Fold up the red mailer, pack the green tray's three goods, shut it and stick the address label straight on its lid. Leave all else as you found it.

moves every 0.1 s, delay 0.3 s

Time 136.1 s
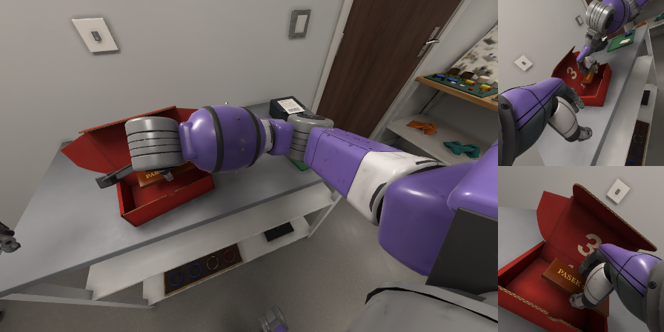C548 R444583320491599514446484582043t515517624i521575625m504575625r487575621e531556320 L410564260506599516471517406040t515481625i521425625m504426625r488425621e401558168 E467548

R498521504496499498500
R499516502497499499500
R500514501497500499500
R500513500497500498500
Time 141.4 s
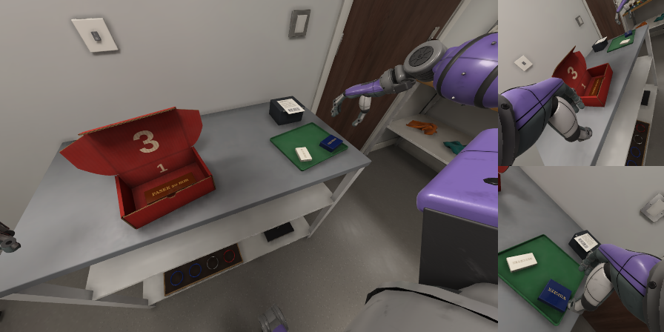C548 R587577377498600502435497576061t515509624i521585625m504585625r487585621e615519287 L410564260506598516471517406040t515481625i521425625m504426625r488425621e401559167 E467548

R494536496
R493541495500499500500
R494536495
R497530497
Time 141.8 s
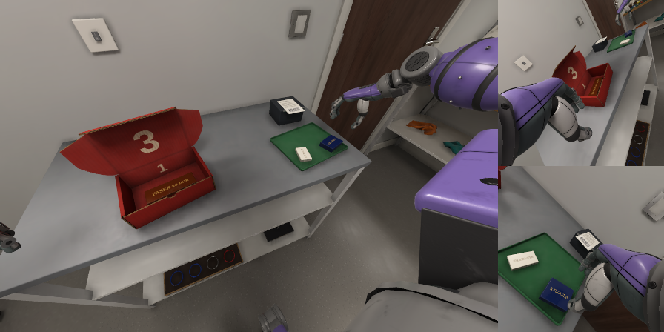C548 R585584376498600502436497576061t515509624i521585625m504585625r487585621e615520287 L410564260506598516471517406040t515481625i521425625m504426625r488425621e401558167 E467548

R500524499
R500521500
R500516500
R500509500
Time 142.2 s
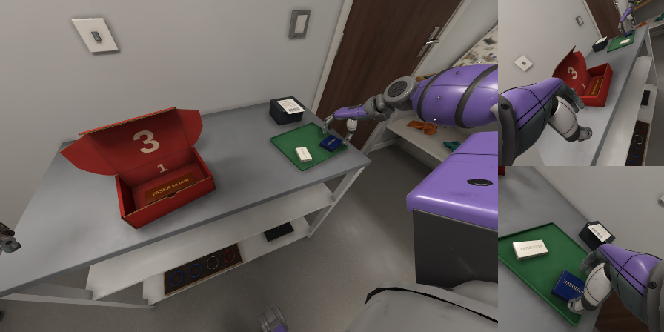C548 R584597375498600502435497576061t515509624i521585625m504585625r487585621e614522290 L410564260506598516471517406040t515481625i521425625m504426625r488425621e401558167 E467548

hold
hold
Rt500504500i500497500m500497500r500497500
Rt500506500i500495500m500495500r500495500
